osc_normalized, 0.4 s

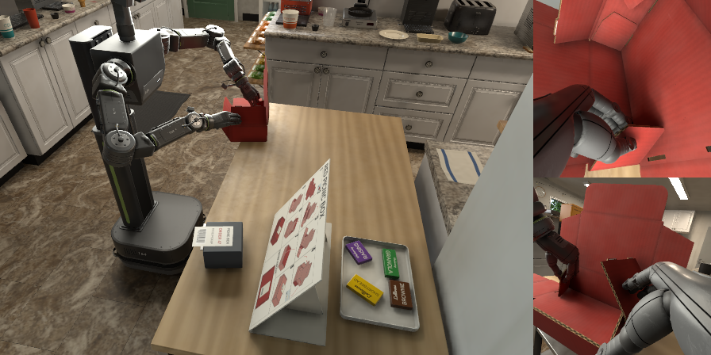R 457 -50 974, 13 69 -72, 82 34 47, 81, tips 13 -11 103, 16 87 105, 4 90 105, -11 90 102, -24 88 86. L 523 179 932, 33 26 -91, -63 78 -1, 0, tips 13 -32 104, 20 -42 104, 6 -41 104, -9 -36 47, -18 -35 42. Base. Camera 847 -1320 1757, -13 76 -63, 98 19 3

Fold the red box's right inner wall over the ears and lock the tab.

[0.000, 0.006, -0.006, 0.007, -0.003, -0.010, -1.00, 0.000, 0.000, 0.000, 0.010, 0.006, 0.000, 0.000, 0.000, 0.000, 0.000, 0.000, 0.000, 0.000, 0.000, 0.000, 0.000, 0.000, 0.000, 0.000, 0.000, 0.000, 1.00, 0.000, 0.000, 0.000, 0.000, 0.000, 0.000, 0.000, 0.000, 0.000, 0.000, 0.000, 0.000, 0.000, 0.000, 0.000, 0.000, 0.000, 0.000]
